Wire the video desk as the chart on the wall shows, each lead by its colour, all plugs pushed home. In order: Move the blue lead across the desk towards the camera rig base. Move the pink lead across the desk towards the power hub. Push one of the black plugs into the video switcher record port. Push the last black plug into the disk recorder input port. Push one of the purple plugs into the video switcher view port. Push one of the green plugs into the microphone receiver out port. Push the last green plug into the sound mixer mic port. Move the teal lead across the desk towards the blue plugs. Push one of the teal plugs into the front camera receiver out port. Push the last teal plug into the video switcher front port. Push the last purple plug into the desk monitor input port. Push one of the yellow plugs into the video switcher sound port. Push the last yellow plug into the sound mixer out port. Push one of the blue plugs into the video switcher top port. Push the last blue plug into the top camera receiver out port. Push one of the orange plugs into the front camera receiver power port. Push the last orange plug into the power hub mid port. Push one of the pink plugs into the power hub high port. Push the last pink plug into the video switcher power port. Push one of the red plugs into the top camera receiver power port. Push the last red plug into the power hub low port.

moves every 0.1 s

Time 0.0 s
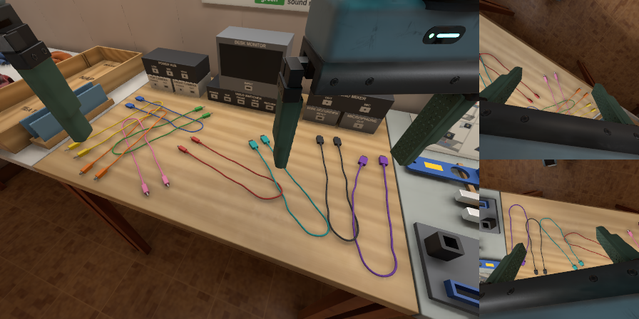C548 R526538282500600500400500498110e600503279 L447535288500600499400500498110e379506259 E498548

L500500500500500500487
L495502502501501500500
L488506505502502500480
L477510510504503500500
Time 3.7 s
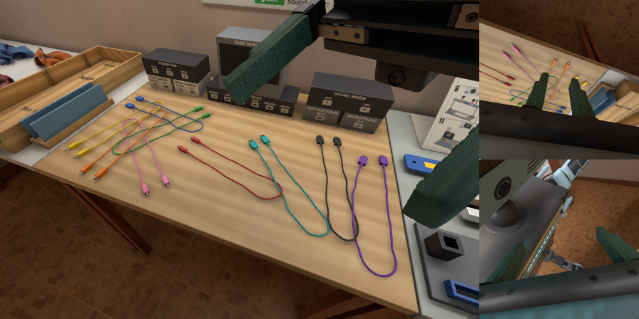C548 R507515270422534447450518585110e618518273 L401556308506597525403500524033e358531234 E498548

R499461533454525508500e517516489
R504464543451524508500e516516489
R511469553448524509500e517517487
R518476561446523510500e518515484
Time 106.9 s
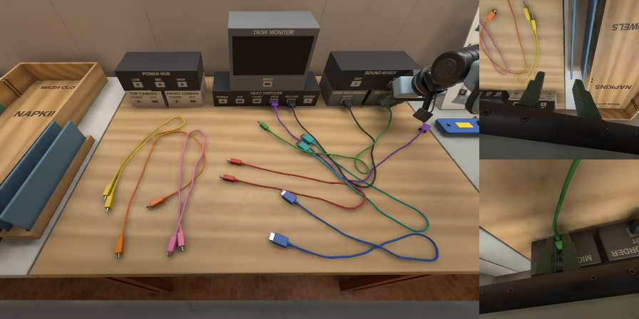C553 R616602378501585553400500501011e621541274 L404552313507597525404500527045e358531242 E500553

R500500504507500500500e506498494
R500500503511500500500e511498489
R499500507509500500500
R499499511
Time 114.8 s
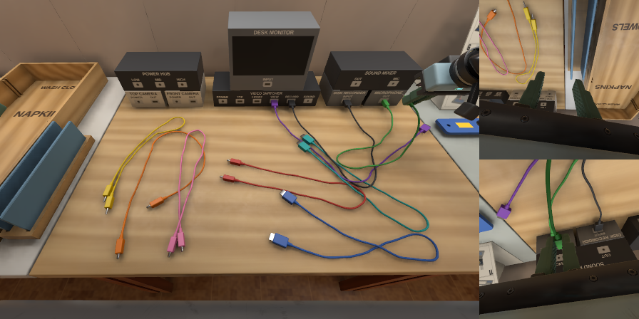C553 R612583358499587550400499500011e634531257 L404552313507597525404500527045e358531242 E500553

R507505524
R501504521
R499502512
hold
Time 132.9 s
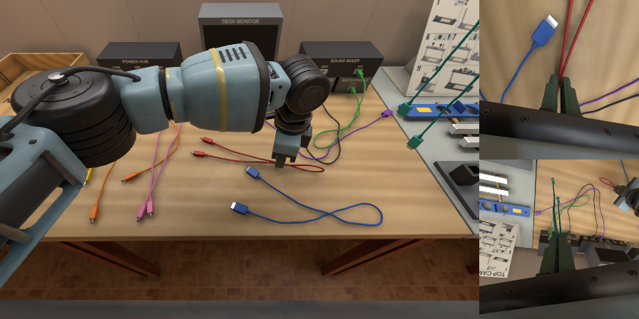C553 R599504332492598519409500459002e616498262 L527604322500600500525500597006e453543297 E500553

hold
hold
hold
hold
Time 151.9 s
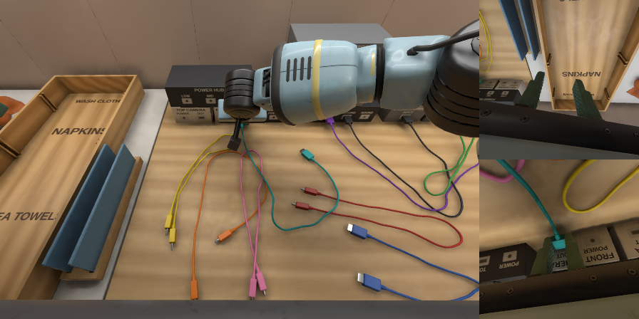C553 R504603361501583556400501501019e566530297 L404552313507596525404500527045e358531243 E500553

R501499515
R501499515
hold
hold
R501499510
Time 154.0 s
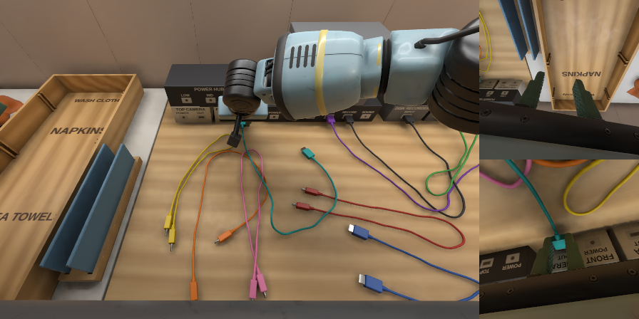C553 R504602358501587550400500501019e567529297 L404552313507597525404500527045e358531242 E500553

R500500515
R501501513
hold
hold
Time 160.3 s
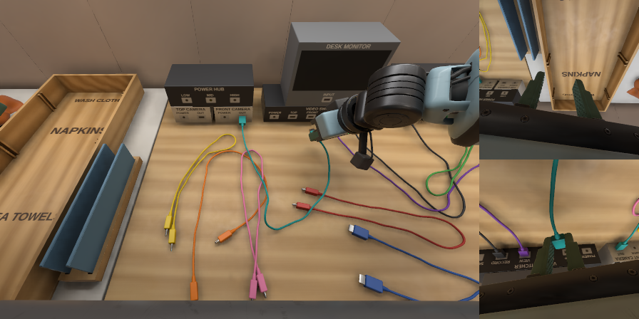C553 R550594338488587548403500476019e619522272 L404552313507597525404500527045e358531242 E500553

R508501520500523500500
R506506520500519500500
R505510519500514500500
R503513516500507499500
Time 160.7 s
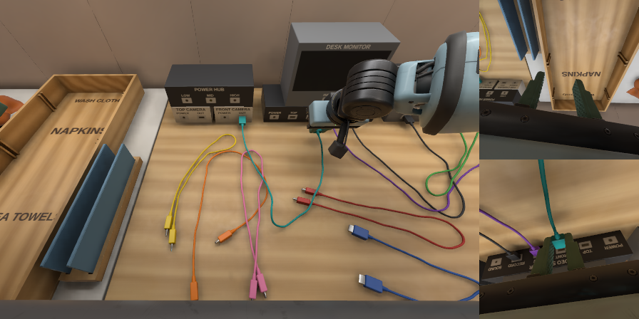C553 R553597346500587549400500501019e613523278 L404552313507597525404500527045e358531242 E500553

R501513512
R500508506
hold
R500500500
hold
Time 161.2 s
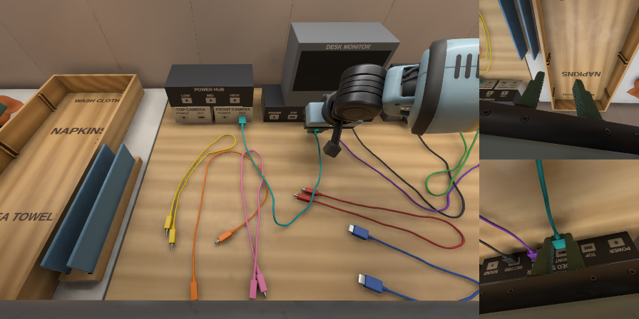C553 R553600349501587550400501501019e611525280 L404552313507597525404500528045e358531242 E500553

R500501502
R502502509501500500500
R503504515e496501503
R503504518501500501500e493501505
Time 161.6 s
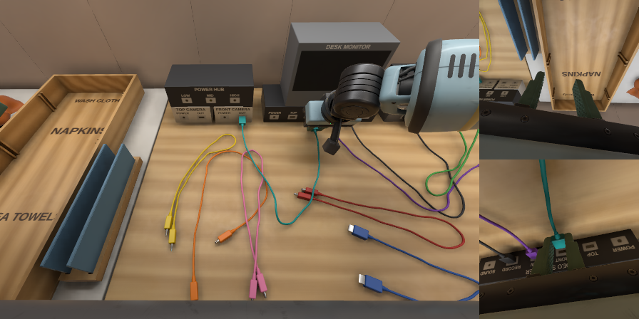C553 R553601351501586550400501501019e610526281 L404552313507597525404500527045e358531242 E500553

R502503517
R501501514501500500500
R500500513
R500500512
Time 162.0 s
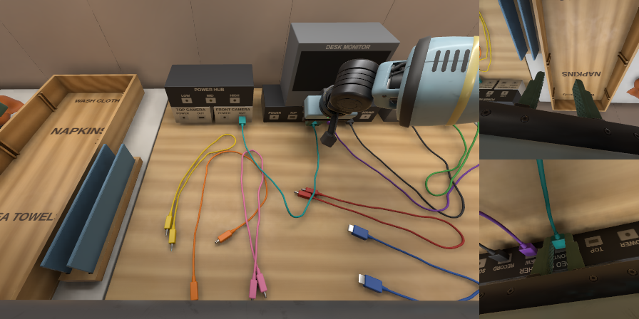C553 R554602359501586551400500501019e607527283 L404552313507597525404500527045e358531242 E500553

R500500514
R500500513
hold
hold
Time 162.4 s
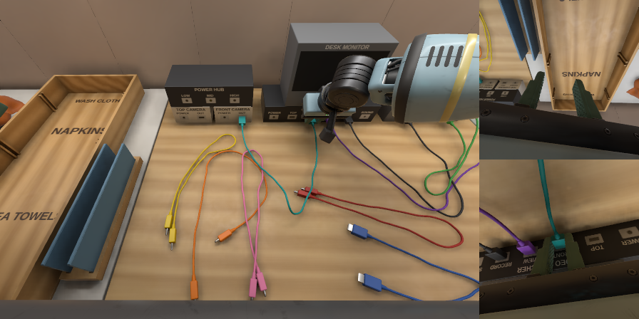C553 R554602361501587550400500501019e606528285 L404552313507596525404500527045e358531243 E500553

R500500505
R500500501
R500500499
R500500499
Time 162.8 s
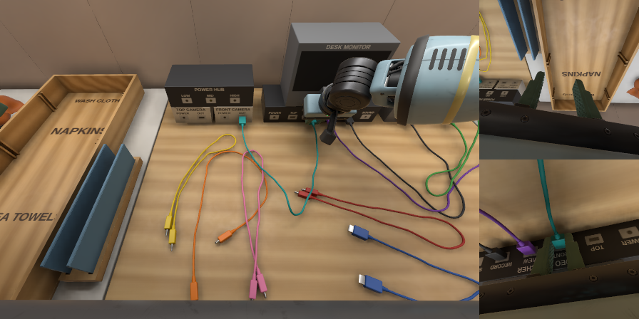C553 R554602360501586551400500501019e607528283 L404552313507597525404500527045e358531242 E500553

hold
hold
R500500499500500500518
hold
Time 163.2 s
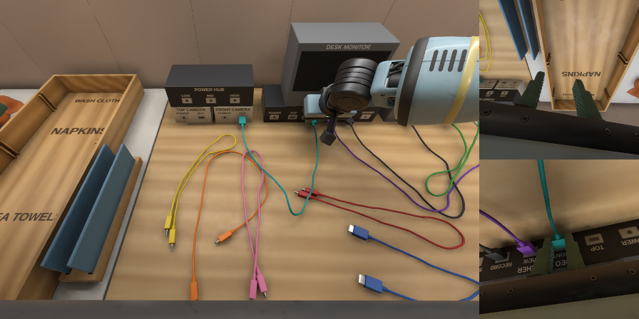C553 R554602360501586551400500501026e607528283 L404552313507597525404500527045e358531242 E500553

hold
R500499499
R500498499
R500491494
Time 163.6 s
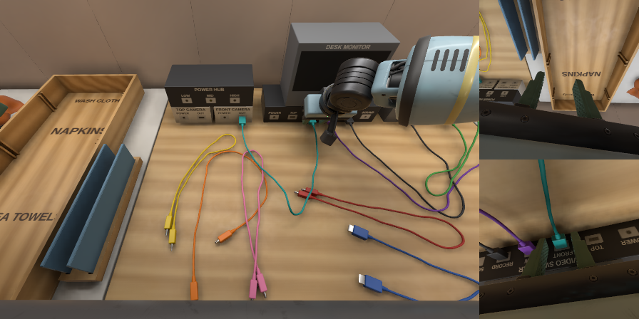C553 R554601359501586551400500501037e608528283 L404552313507597525404500527045e358531242 E500553

R500481487
R502469478500501500500e512480487
R506462473500502500500e516476482
R521466474499505500500e523481476
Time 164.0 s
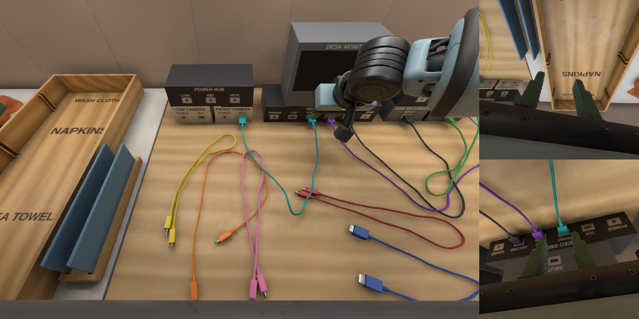C553 R555589351501586552400500502037e613520278 L404552313507597525404500528045e358531242 E500553

R538475480499508500500
R554487487499512500500
R564496493499515500500
R568500496500516500500
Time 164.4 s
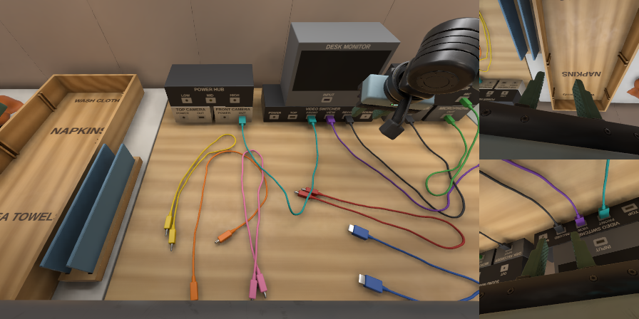C553 R580582344511586550402500522037e626520265 L404552313507597525404500528045e358531242 E500553

R568501496500515500500
R568501496499515499500
R568501496499516499500
R568500496500516500500
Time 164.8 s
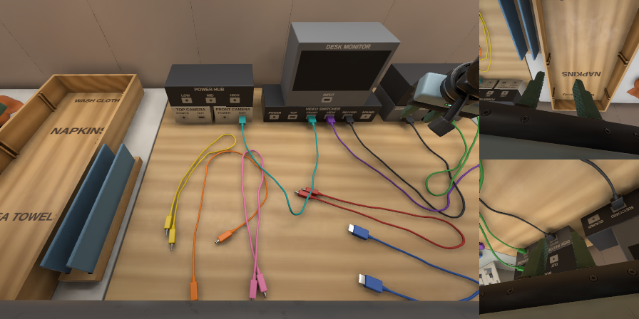C553 R610583342522586545410500544037e636526252 L404552313507597525404500528045e358531242 E500553

R567500495500515500500
R567501495500515500500e509505482
R567501495500516499500
R567500496500516499500
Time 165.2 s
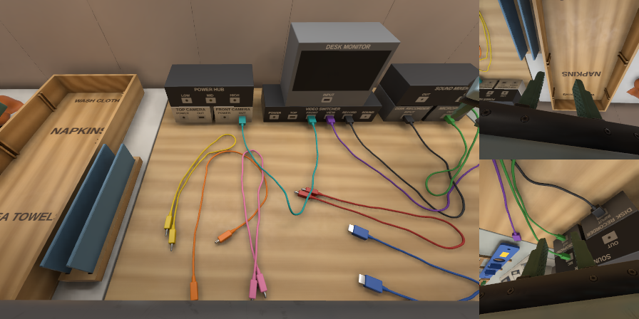C553 R640583339532586539423500564037e640529244 L404552313507597525404500527045e358531242 E500553

R567501496500515500500
R566501495500515500500e501502498
R563502495500515500500e499500502
R552506496500512499500e497499507
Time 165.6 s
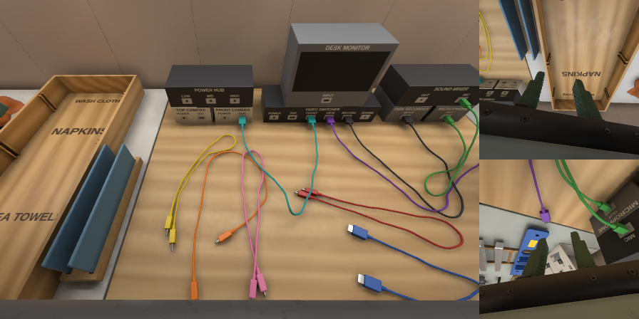C553 R668585337539587530439500579037e640531243 L404552313507597525404500527045e358531242 E500553

R537512498500509499500e497503508
R520515500e498505506
R506517500
R500511500
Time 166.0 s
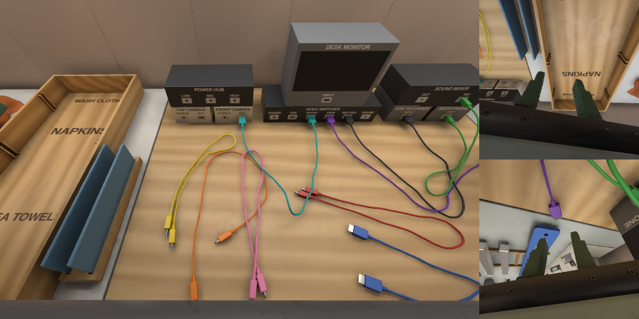C553 R675591336541587528444500583037e640532246 L404552313507597525404500527045e358531242 E500553

hold
hold
R498509500
R497518499
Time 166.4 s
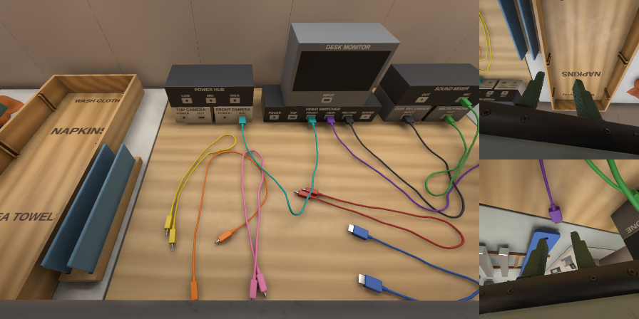C553 R675594336541587528444501583037e640533246 L404552313507597525404500528045e358531242 E500553

R496525498
R496528498500499500500
R498526499
R499519500
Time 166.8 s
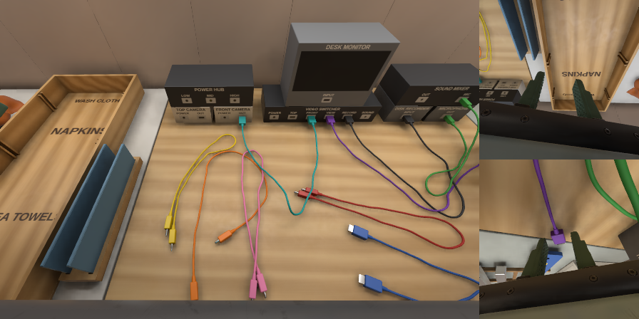C553 R674605335541587528443501582037e640536247 L404552313507597525404500527045e358531242 E500553

R500510500
R500503500500500500463
hold
hold
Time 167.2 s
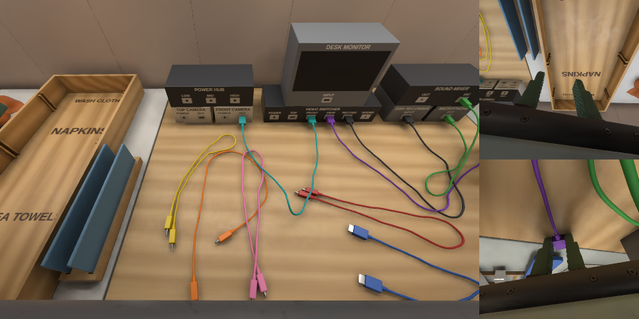C553 R674606335541587528443501582019e639537247 L404552313507597525404500527045e358531242 E500553

hold
R500499500
R500490500
R499478500e502492495
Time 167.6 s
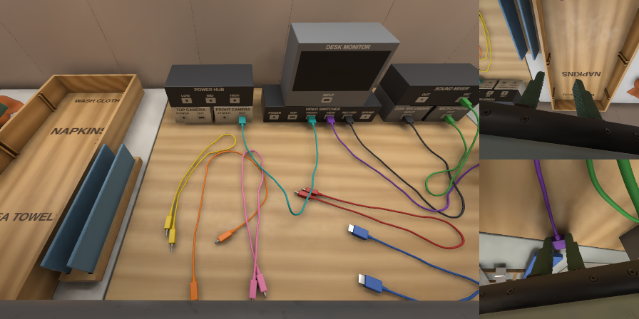C553 R674603335541587528443501582019e640537247 L404552313507597525404500527045e358531242 E500553

R497464500e502488493 Le500500499
R492457500500498500500e503489491
R476461500500494500500e503490489
R460469501500490500500
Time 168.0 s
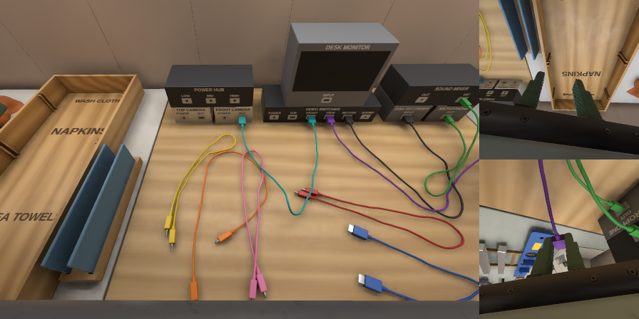C553 R666587336539586531438500578019e641532243 L404552313507597525404500527045e358531242 E500553

R447482501499488500500
R439493501499486500500
R435499501500484501500
R434501500500484501500
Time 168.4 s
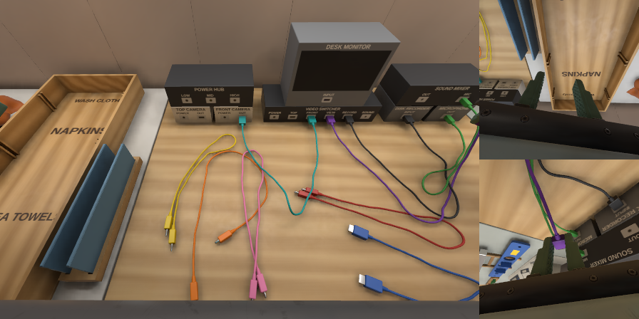C553 R640583336532586539422500563019e642531240 L404552313507597525404500527045e358531242 E500553

R434500500500484501500
R434500501500484500500
R434501501500484500500
R434500500499484501500e490491520
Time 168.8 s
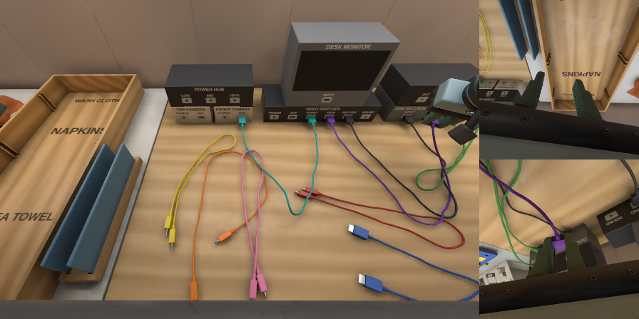C553 R611583336522586545409501543019e640530245 L404552313507597525404500527045e358531242 E500553

R435500500499485501500e488488522
R434499500500485501500e485489525
R434500500500484500500e483491527
R434499501500484500500e479490530
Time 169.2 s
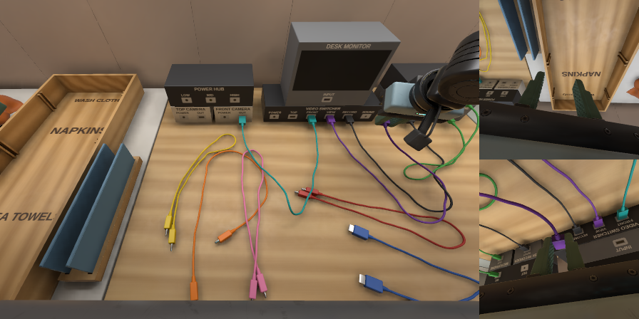C553 R582582337511587549402501520019e633526257 L404552313507597525404500527045e358531242 E500553

R437500502500485501500
R443501506500486501500
R459503515500490500500
R475505524500494500500
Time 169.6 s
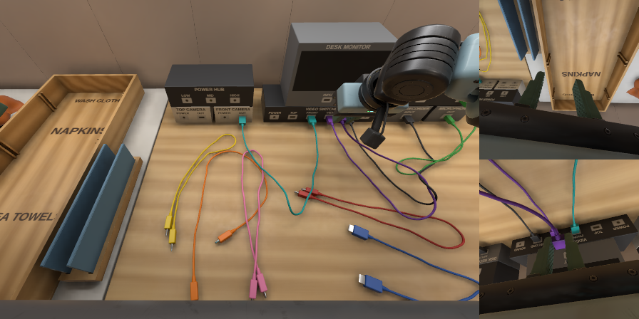C553 R561583342502587550400501503019e623524270 L404552313507597525404500527045e359531242 E500553

R489505525e483499516
R498504521
R501501512
R500501504
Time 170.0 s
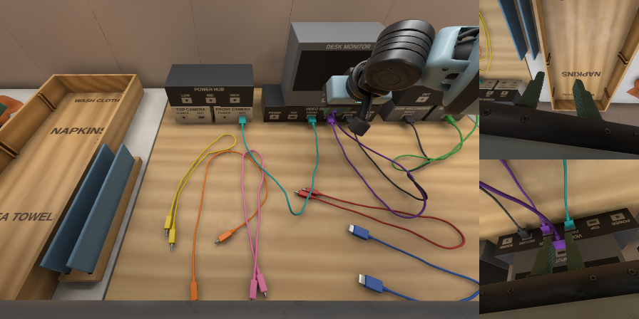C553 R559585349501587550400500501019e618524275 L404552313507597525404500527045e358531242 E500553

hold
R500500500
R501500501
R502502507502500500500
R504505515503500500500
